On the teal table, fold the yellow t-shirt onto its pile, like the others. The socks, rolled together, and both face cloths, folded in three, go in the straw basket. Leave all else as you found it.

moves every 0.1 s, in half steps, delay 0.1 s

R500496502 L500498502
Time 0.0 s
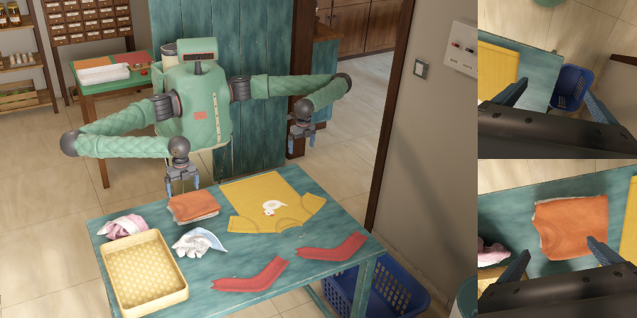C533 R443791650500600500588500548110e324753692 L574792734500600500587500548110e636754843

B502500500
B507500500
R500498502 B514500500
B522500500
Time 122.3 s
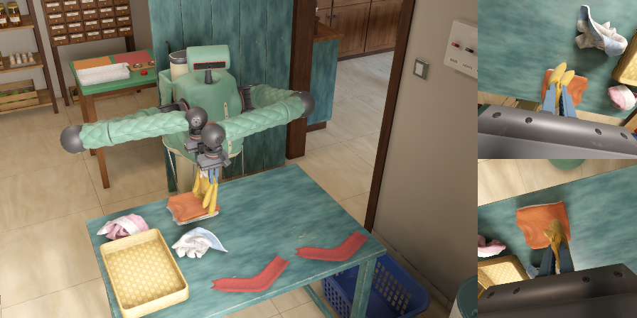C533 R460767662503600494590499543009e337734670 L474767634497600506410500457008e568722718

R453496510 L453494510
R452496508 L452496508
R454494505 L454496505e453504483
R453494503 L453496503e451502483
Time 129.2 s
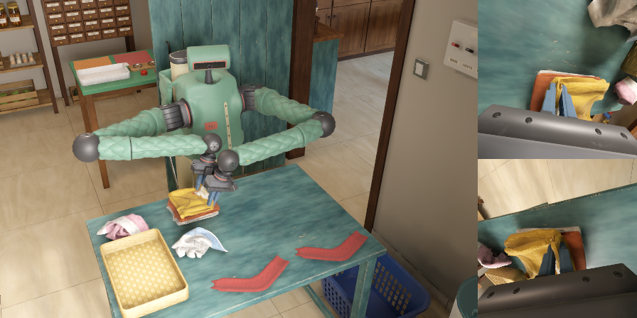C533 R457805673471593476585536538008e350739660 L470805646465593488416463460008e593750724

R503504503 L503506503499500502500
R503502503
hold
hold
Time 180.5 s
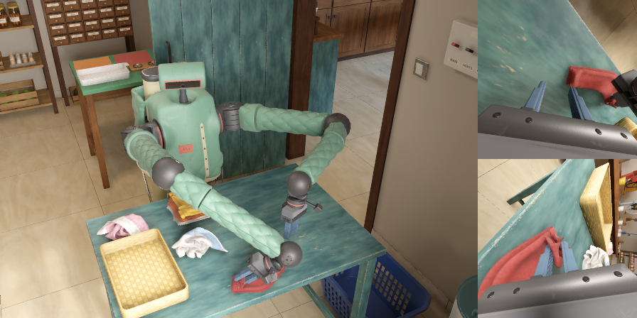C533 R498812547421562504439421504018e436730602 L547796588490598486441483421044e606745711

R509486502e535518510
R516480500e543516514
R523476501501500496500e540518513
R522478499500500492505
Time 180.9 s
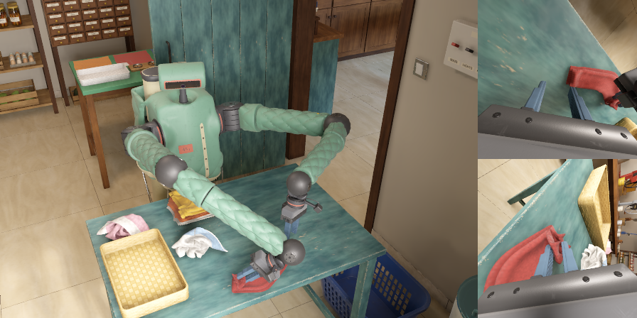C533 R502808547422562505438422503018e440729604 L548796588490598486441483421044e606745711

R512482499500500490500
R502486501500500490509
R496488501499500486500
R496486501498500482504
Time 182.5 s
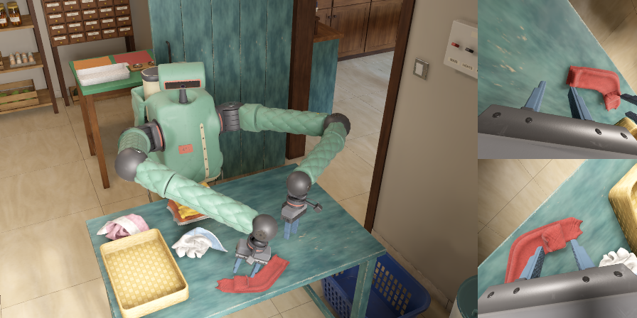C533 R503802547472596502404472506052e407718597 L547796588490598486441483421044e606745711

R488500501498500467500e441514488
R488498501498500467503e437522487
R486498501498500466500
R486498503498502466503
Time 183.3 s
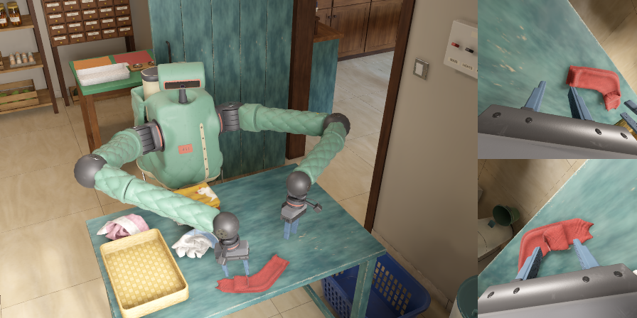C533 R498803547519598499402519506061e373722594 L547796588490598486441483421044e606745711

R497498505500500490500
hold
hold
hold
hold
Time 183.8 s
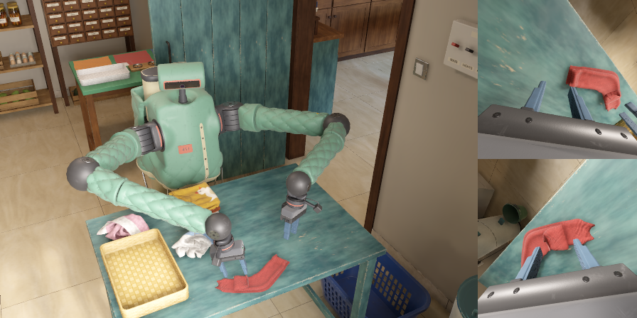C533 R497803547526597498404526506061e366725594 L547796588490598486441483421044e606745711

hold
R503496503
hold
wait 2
R490496502500498502495
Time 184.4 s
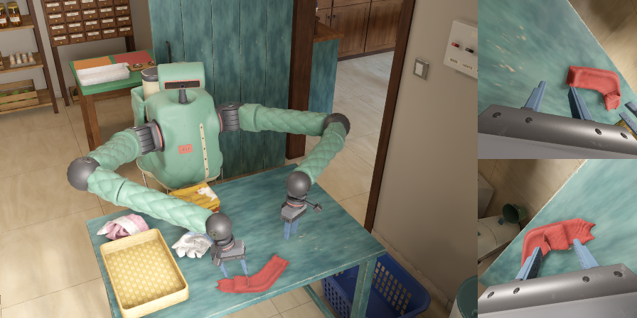C533 R498803548526597498404526506061e367725594 L547796588490598486441483421044e606745711

R478498503501498504484
R468502504499498506500
R462506505500500508481
R462508505500500510500
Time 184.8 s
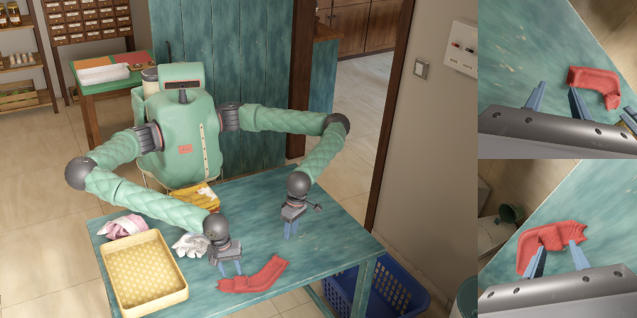C533 R493804548522597499403523505037e365725594 L547796588490598486441483421044e606745711

R464510505500498508495
R472514505500498508500
R478516503500500508500
R486516503502500508500
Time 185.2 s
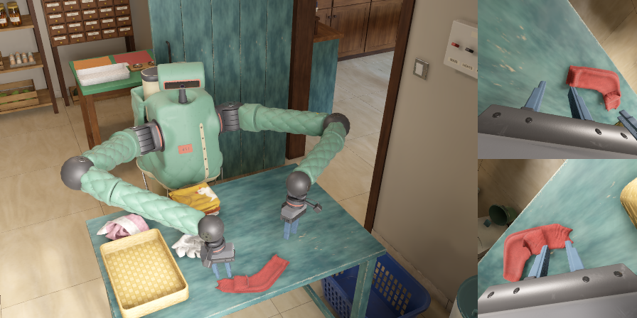C533 R486807548516599499401517504031e361725595 L547796588490598486441483421044e606745711

R493518504501500506500
R495526503499500506500
R497530503499500506500e529512491
R499524502
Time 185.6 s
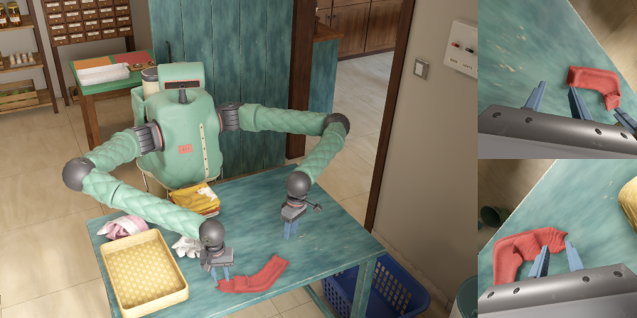C533 R484812548512599500401512505031e362726594 L547796588490598486441483421044e606745711

R500516502
hold
R500500502
hold
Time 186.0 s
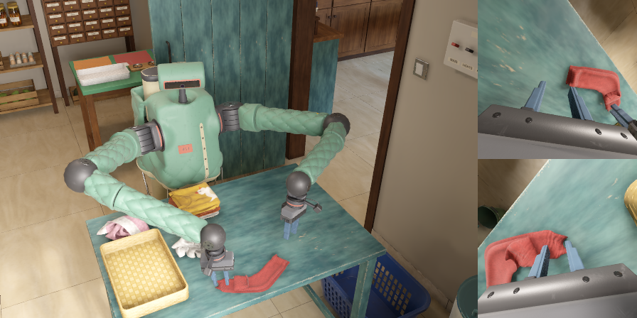C533 R484816548511599500401511505031e364727594 L547796588490599486441483421044e606745711

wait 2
R500500502
hold
R500502502
R500502502
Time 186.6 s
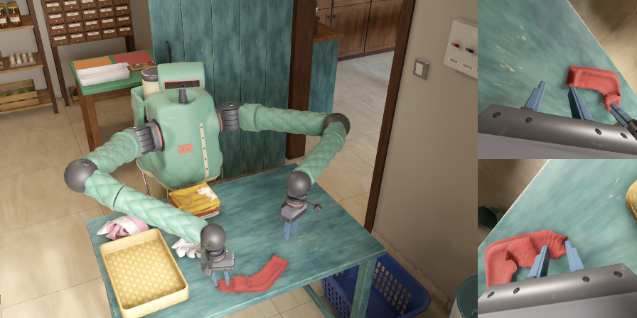C533 R485816548511599500401511505031e364727594 L547796588490598486441483421044e606745711

R499502502
R500502502500500500494
hold
R503502503500500502490
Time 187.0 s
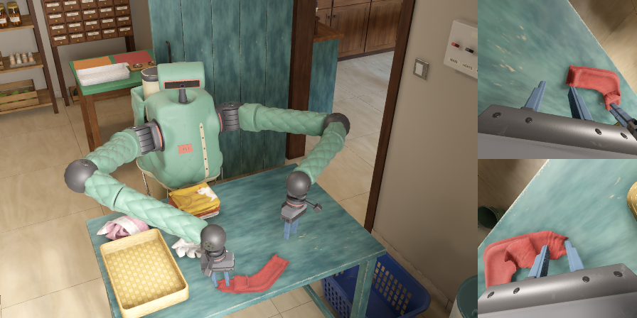C533 R485817548511599500401511505031e364727594 L547796588490598486441483421044e606745711

R505502503500500500490
R507502502500500500490
R504502501
R504502501500500500490
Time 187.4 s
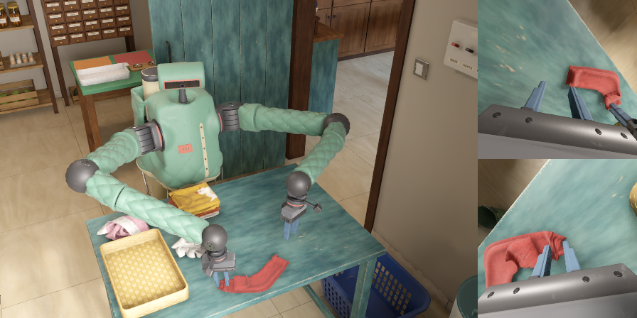C533 R486817548510599500401510505022e365727594 L547796588490598486441483421044e606745711

R504502501500500500490
R505502503
R505500503
R505500503498500499496
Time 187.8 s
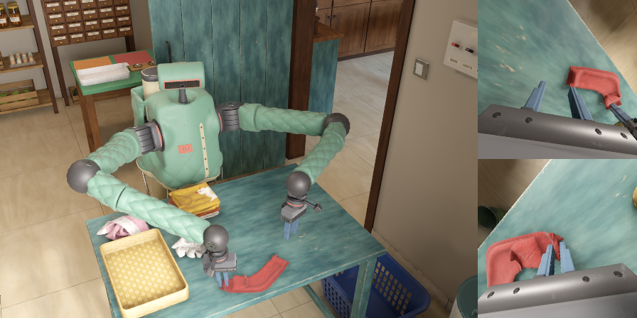C533 R486817548510599500401510505012e366727593 L547796588490598486441483421044e606745711

R506502501
R504500501500500500497
R505502503
R505502503
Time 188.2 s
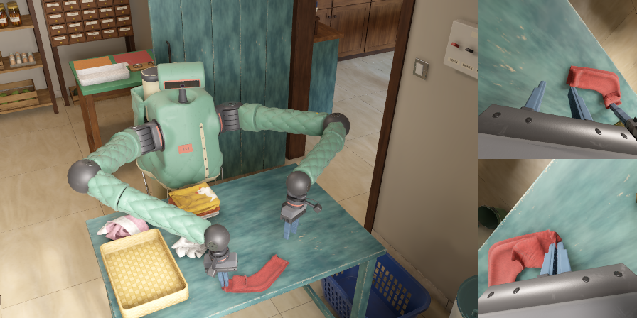C533 R487817548511599500401511505004e367727593 L547796588490598486441483421044e606745711

hold
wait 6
R500496502
R502494501
R506488501500500502500
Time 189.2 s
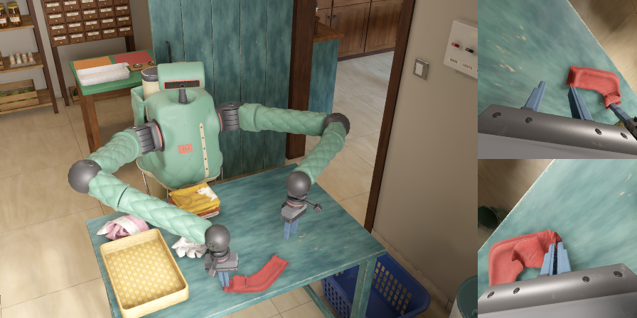C533 R488817548511599500401511505004e368727593 L547796588490598486441483421044e606745711

R509482502499500504500
R511478503499500504500
R511478503499500506500
R516478500500500508500
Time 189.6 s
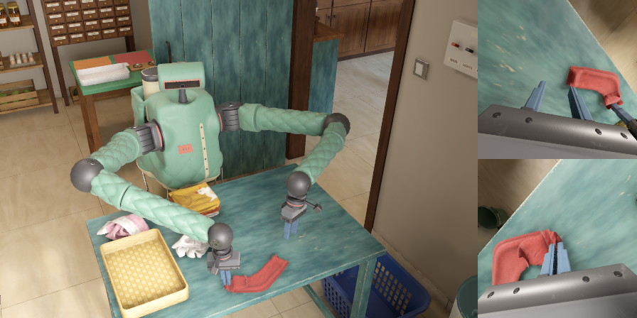C533 R489815548508600500400508505004e370726593 L547796588490598486441483421044e606745711

R520478499500500510500
R525482500500500510500
R527486502500498508500
R527494502
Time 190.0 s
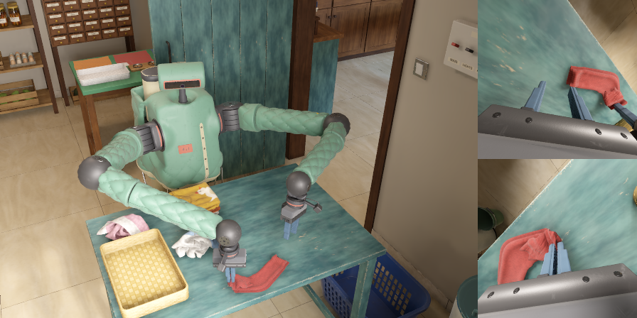C533 R493811548502600500400502505004e377723594 L547796588490598486441483421044e606745711

R527500502
R527504500
R523506501
R517508502500500498500
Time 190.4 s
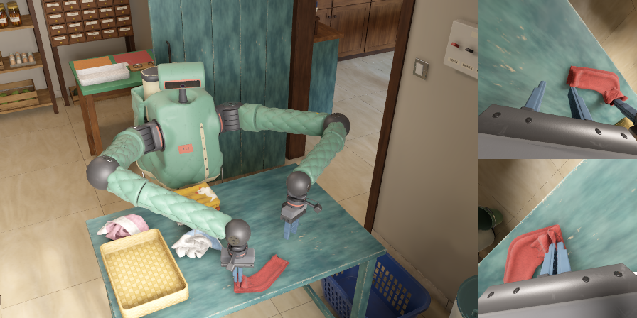C533 R500811548500600500400500504004e385724593 L547796588490598486441483421044e606745711

R511510502499500496500
R504510501500500492500
R502510501500500492500
R500508500500500492500
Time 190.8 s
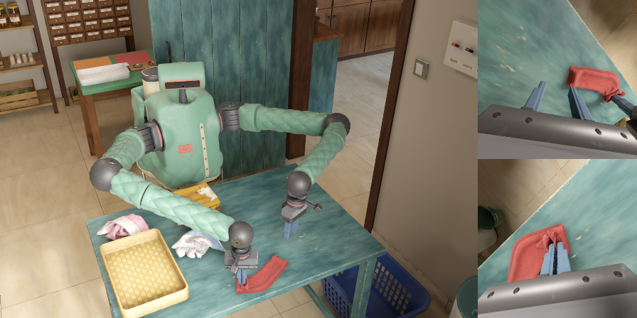C533 R502814548504600500400504504004e385726592 L547796588490598486441483421044e606745711

R500504502499500494500
hold
R500500502
hold
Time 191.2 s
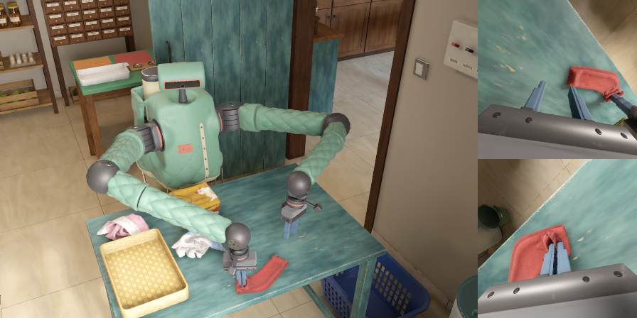C533 R502815548507600500400507504004e383727592 L547796588490598486441483421044e606745711

hold
R500498502500500490510
R504496501499500480513
R504496501500500475500
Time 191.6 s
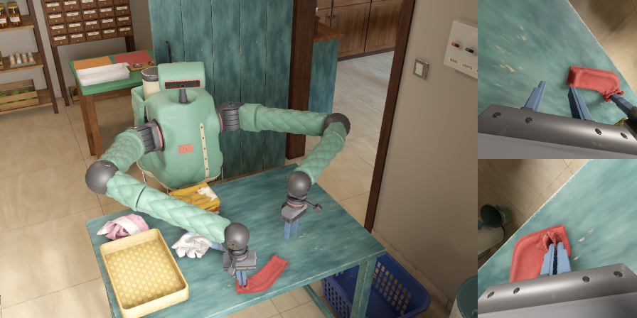C533 R503815547511599499401511504004e382728592 L547796588490598486441483421044e606745711

R507494502498500476516e476526494
R506494501499500478500
R509490502499500480506
R507492502500500484500
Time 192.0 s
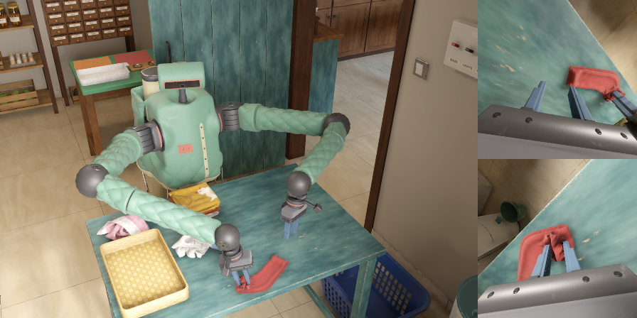C533 R505814547529596499404529504029e372732591 L547796588490598486441483421044e606745711

R507492502499500488500
hold
hold
hold
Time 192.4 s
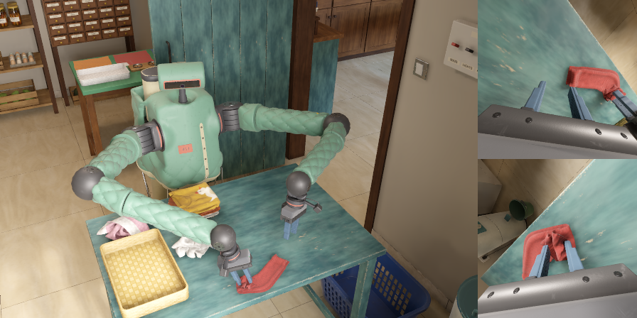C533 R505814547534594499406534504029e370733591 L547796588490598486441483421044e606745711

R500492502501500504496
R499488502501500512490
R495488503501500520500
R493490504500500527495
R490490502501500529500
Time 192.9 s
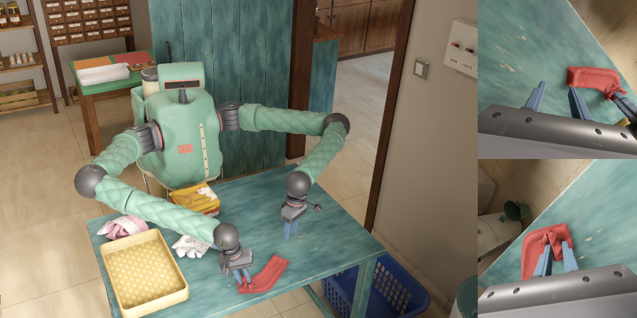C533 R505813547527596499404527504019e374731592 L547796588490599486441483421044e606745711

R488492503501500529500
R488498503501500531500
R490500502500500533507
R492502502500500533500
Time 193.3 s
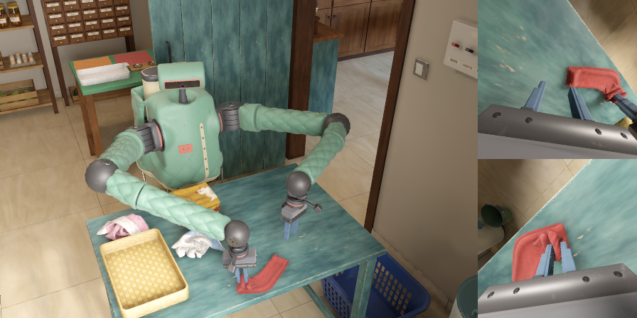C533 R502812548503600500400503504015e387725593 L547796588490598486441483421044e606745711

R492506502501500529517e577500504
R490506502501500520500
R488504503501500512510
R486502503501500504500
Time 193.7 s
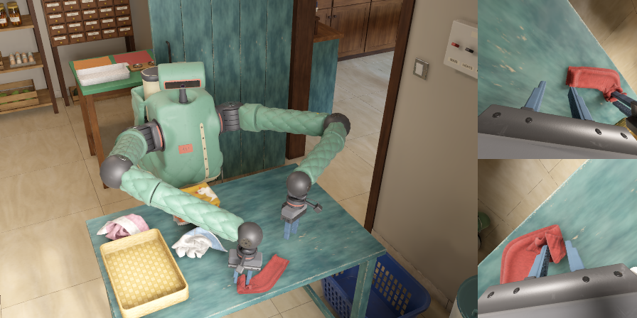C533 R501814548485599501401485504040e396723594 L547796588490598486441483421044e606745711

R486502503499500494500
R488502501498500484500
R492502500498500476500
R496504501499500469500
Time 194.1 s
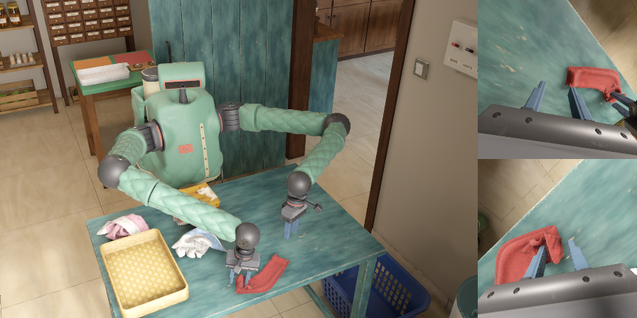C533 R499814548491600500401491504042e388724593 L547796588490598486441483421044e606745711

R498504500498500466503
R498502500498500467500
R500498502499500469500
R501498504500500475500
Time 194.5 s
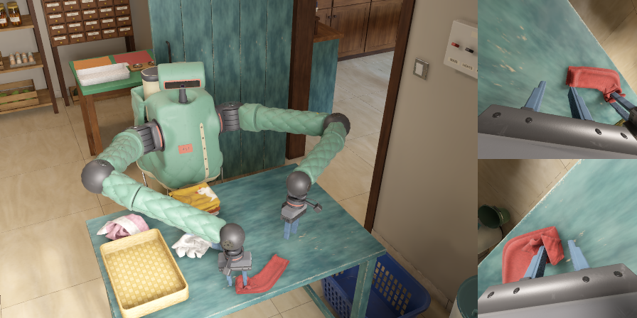C533 R499816548511599499401511504043e377727592 L547796588490598486441483421044e606745711

R500498502500500484500
R500500502500500492500
hold
hold
